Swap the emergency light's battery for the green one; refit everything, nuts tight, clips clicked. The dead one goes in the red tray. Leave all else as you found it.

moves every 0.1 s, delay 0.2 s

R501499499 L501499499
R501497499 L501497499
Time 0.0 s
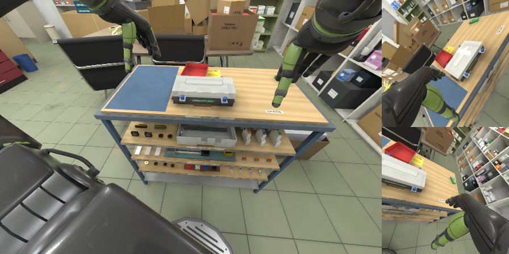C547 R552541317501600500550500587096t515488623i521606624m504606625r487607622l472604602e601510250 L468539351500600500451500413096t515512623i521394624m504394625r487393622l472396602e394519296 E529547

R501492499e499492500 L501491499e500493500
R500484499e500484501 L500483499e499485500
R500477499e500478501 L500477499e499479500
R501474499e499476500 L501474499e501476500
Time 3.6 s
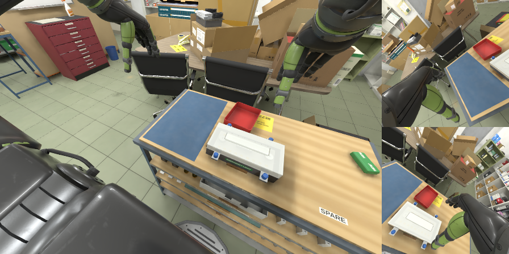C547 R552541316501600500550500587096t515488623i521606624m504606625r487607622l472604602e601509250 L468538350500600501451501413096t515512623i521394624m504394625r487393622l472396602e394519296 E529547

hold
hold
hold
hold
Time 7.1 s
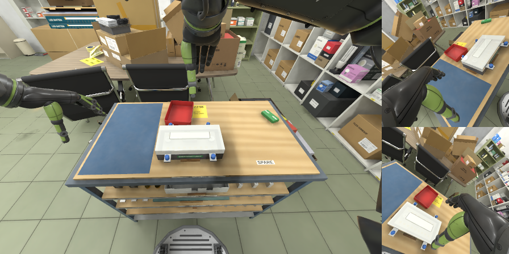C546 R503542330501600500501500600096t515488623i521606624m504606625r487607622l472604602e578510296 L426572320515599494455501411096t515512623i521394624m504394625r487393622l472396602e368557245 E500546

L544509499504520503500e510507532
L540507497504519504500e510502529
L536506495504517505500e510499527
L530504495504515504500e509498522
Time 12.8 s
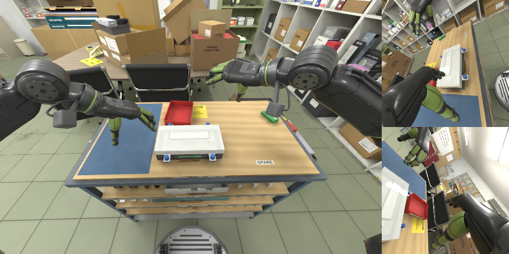C546 R531563346487585551414465536096t515488623i521606624m504606625r487607622l472604602e619559281 L458580319500600499414500449096t515512623i521394624m504394625r487393622l472396602e377561272 E500546

R515521467479501495500e504503493
R513516471483500495500e505503493
R511511475486500496500e504501494
R508508480489500497500e504501495
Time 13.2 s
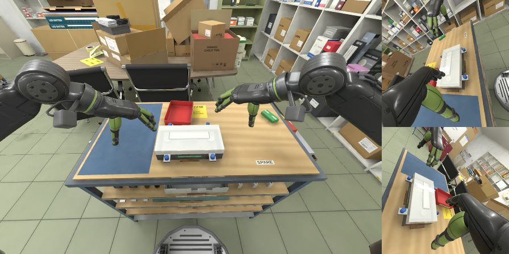C546 R538576330495598518413486548096t515488623i521606624m504606625r487607622l472604602e622561276 L458580319500600499414500449096t515512623i521394624m504394625r487393622l472396602e377561272 E500546

R506505485493500498500e501500497
R504503491495500498500e502501498
R502500496e499500501
hold
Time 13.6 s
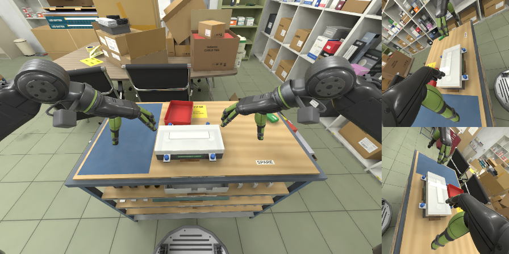C546 R542580321499600502413498549096t515488623i521606624m504606625r487607622l472604602e624561274 L458580319500600499414500449096t515512623i521394624m504394625r487393622l472396602e377561272 E500546

hold
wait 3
R500498498
hold
hold
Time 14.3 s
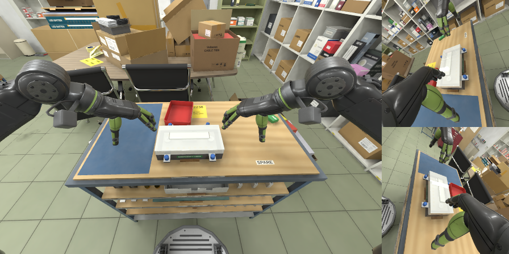C546 R543580320500600500413500549096t515488623i521606624m504606625r487607622l472604602e623561274 L458580319500600499414500449096t515512623i521394624m504394625r487393622l472396602e377561272 E500546

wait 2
Li499500500m500513500r500505501
Li496500500m500539491r500528499l501515506
Li495500500m501556468r501560478l505546502
Li495500500m502546454r502558452l507563477
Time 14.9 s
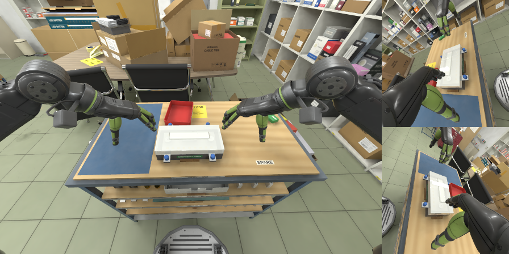C546 R543580320500600500413500549096t515488623i521606624m504606625r487607622l472604602e624561274 L458580319500600499414500449096t515512623i521394624m504397625r487394622l472396602e377561272 E500546

Lm502523460r504534448l506547454
Lm501506479r502508467l504518458
Li500499500l500500480
Ll501500496
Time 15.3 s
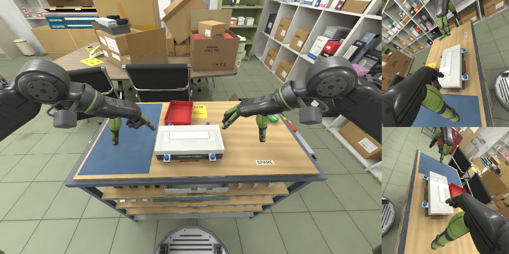C546 R543580320500600500413500549096t515488623i521606624m504606625r487607622l472604602e624561274 L458580319500600499414500449072t515512623i515395624m506456581r490460578l478461582e377561272 E500546

Lr500500499l500500498
hold
Ri498500500m500487500r500495501 Ll500499497
Ri496500500m500461491r500472499l501485506
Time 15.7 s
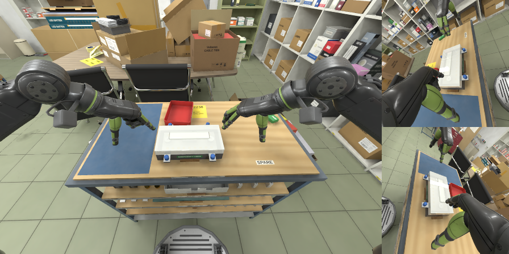C546 R543580320500600500413500549096t515488623i521606624m504606625r487607622l472604602e624561274 L458580319500600499414500449071t515512623i515395624m506457575r490460567l479462562e377561272 E500546

Ri495500500m501444468r501440477l505454502
Rm502454454r502442452l507437477
Ri498500500m502477460r505467448l506453454
Rm501494479r503492468l504482458
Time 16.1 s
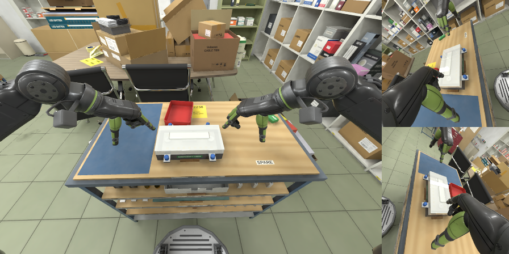C546 R543580320500600500413500549077t515488623i517605624m505556605r485558611l473571608e624561274 L458580319500600499414500449071t515512623i515395624m506457575r490460566l479461559e377561272 E500546

Rr500499492l500499479
Rr500500498l501500496
R496502499502497500500t500509501i500491501r499501498l501500497 L504502499502503500500t500491501i500509501
R487511499505491499500t500512501i500489501 L513510499505509501500t500488501i500512501
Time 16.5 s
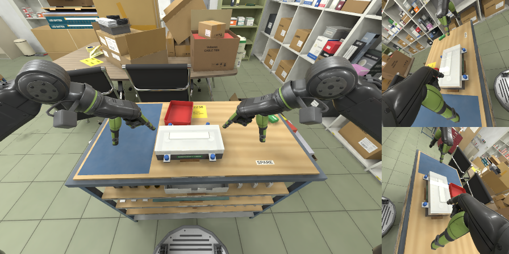C546 R543580320500600500413500549071t515488623i515605624m506543575r491539569l478538562e624561274 L458580319500600499414500449071t515512623i515395624m506457575r490460566l479461559e377561272 E500546

R477521498508485498500t500513501i500487500r500500498l500501498 L523520499508516502500t500487501i500513501
R469529498511479497500t500510497i499487491 L531529499511522503500t500490497i500512491
R464533498513474497500t500511490i500486484 L535533498513526504500t500489490i500512485
R465534498513473497500t501513483i501488484 L535534498514526504500t501487483i501511483
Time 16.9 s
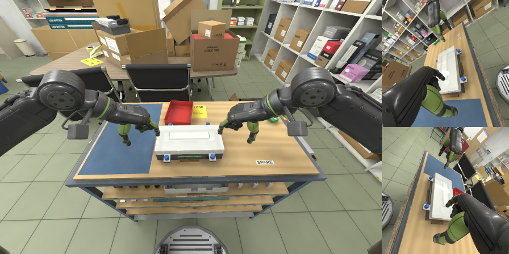C546 R536586320502600508406499534052t515501624i515591625m506543575r490540566l479539560e621564277 L465586319499600508407502465052t515499624i515409625m506457575r490460566l479461559e379564275 E500546

R471532497511478498500t501509486i502490491 L529531498512522502500i501509490
R482528497507488499500t501511491i502490497 L517528498506512501500t501489491i502510496
R493520498t500511497i500495500 L506520499502503500500t501489497i501505500
R499510499t500510499i500495500 L502510499t501490499i501505500
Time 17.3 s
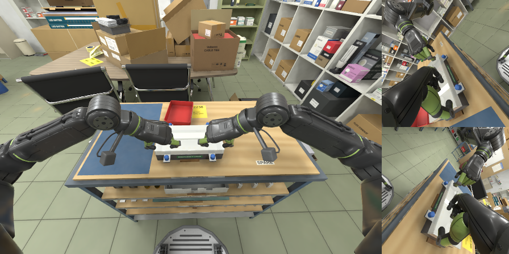C546 R522601320500597525400500500029t517515608i517575608m506543575r490540566l479539560e614573283 L478601319500597526400500499029t516485608i516425608m506457575r490460566l479461559e387573282 E500546

Rt500502499i500496500 Lt500498499i500504500
hold
Rt500498500 Lt500502500
R500499499t500503500 Lt500497500
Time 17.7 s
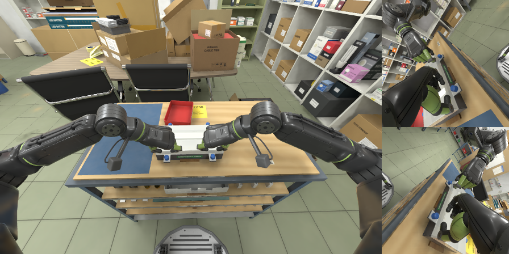C546 R521605320500596526400500499016t517524606i517568608m506543575r490540566l479539560e613576283 L479605320500596527400500499016t517476606i517432608m506457575r490460566l479461559e388576282 E500546

Rt500501500i500498499 Lt500498500
Rt501506498i501493497m500500498r500500498l500500498 Lt500497499i501505499m500500499r500500499
Rt500501500i500499500m500500499r499500500l501500500 Lt500499500i500501500m500499500
Ri499502501m500500501r500500501l500500501 Lt500496499i500504499m500500499
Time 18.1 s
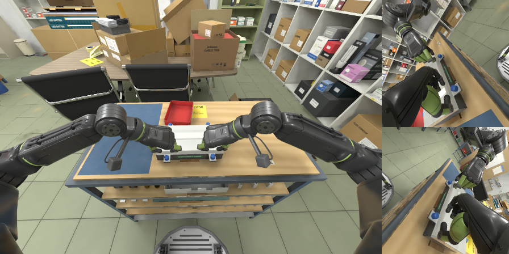C546 R521605320500596526400500499014t517525606i517566607m506543574r490540566l479539560e613576283 L479605320500596526400500499015t517475606i517433608m506457574r490460566l479461559e387576282 E500546

Rt500499501i499504502m500500501r500500501l500500501 Lt500500501i499498501m500500501
hold
Ri500501500 Lt500501501
Li500499500
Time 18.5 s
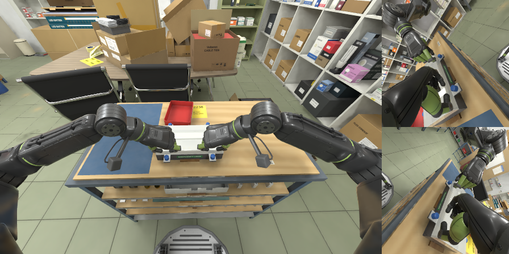C546 R521605320500596526400500499013t517527606i517567608m506543574r490540566l479539560e613576283 L479605320500596526400500499012t517472606i517434608m506457574r490460566l479461559e387576282 E500546

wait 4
L499499499
hold
hold
hold
R502503493499499500500 L500503494
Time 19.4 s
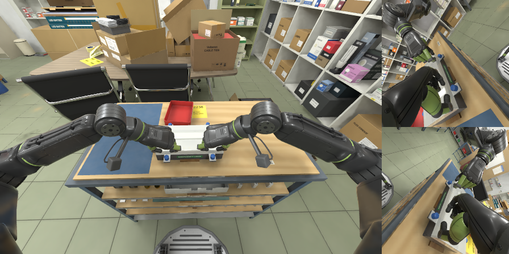C546 R521605320500596526400500499013t517527606i517567608m506543574r490540566l479539560e613576283 L479605320500596526400500499013t517473607i517433608m506457575r490460566l479461559e387576282 E500546

R503508488499498499500 L500506489499499500500
R502510490 L500508490
R501509496 L500509496500499500500
R500508499 L501509499
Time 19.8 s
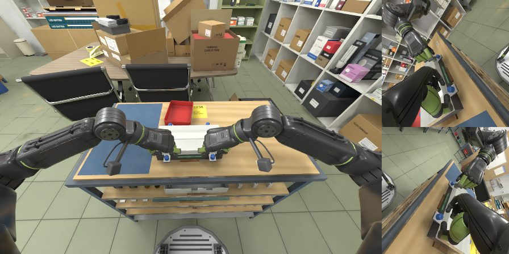C546 R522608317500597525400501498013t517527606i517567608m506543574r490540566l479539560e614577282 L479607317500597526400500498013t517473607i517433608m506457575r490460566l479461559e387576281 E500546

R500507499 L501507500
R500504499 L500503499
hold
L500499499
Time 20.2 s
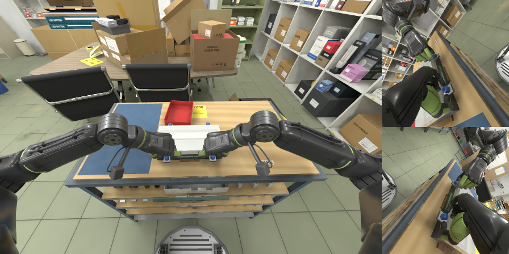C546 R522611317500597525400501497013t517527606i517567608m506543574r490540566l479539560e614578281 L479611317499597526400500498013t517473607i517433608m506457575r490460566l479461559e386578280 E500546

Rt500504500i500496500 Lt500498500i500502500
Rt501506498i501495498m500500499r500500499l500500499 Lt501494498i501506498m500500498
Rt500503500i500497500m500501500r500501500l501500500 Lt500497500i500504500m500500499
Rt501506497i501494497m500500499r500500499l501500499 Lt501492497i501508497m500500498r500499499l500500499
Rt500499501i500500501m500500501r500500501l500500501 Lt501486494i502513493m500500497r500500497l500500497
